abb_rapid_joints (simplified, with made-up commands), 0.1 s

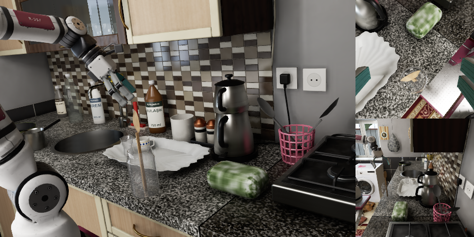R joints 102 -24 25 121 -22 62 -111, 303 -341 321, -41 -41 -82, -67 74 -4, 120. Torso joints 366. Camera -445 275 495, 66 -71 -26, -75 -66 -11
MoveAbsJ [101.7,-23.5,24.5,120.8,-22.3,62.1,-111.2], v10, fine, tool0;
g_MoveTo 120.0;
Set_torso [366.1];

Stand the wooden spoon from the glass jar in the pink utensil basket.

MoveAbsJ [101.3,-27.0,30.6,126.1,-23.2,59.0,-108.4], v300, fine, tool0;
